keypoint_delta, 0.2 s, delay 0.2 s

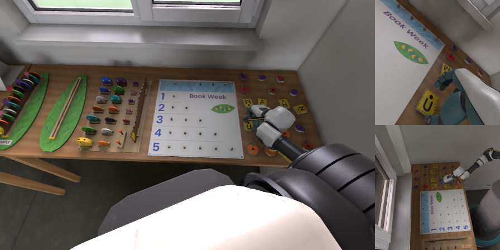R 294 698 408, 0 100 0, -1 0 100, 60, tips 15 9 124, 24 85 125, 6 85 125, -10 40 66, -22 39 60. Base. Camera 1497, 0 87 49, 100 0 0

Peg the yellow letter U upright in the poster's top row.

R497522499499501509506499494t500506500i500495500m500495500r500500501l501500500
